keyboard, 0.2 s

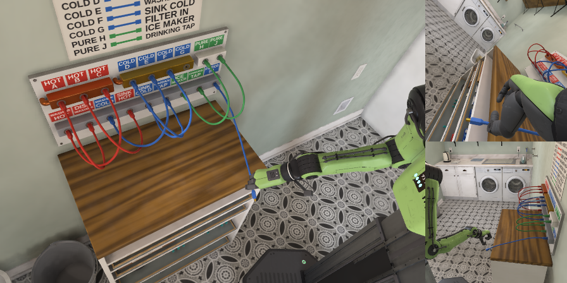R 289 1006 554, -15 96 24, -97 -10 -22, 12, tips 18 28 106, 18 66 108, 7 44 74, -10 40 66. Base. Camera 1904, 10 80 59, 99 -13 0

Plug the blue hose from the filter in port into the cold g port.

> d7 f21 w7 i3 q2
